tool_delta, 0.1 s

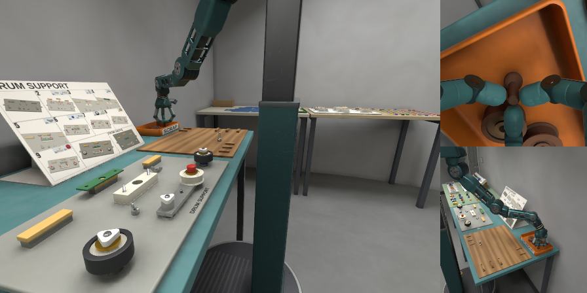R -329 207 1220, 0 100 -1, 36 -1 -93, 14, tips 0 -17 136, 13 8 136, -13 7 136. Base. Camera 234, 0 28 96, 100 1 0

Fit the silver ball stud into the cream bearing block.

R500500482501501500509t500497500i503502500m495503501 B500500500
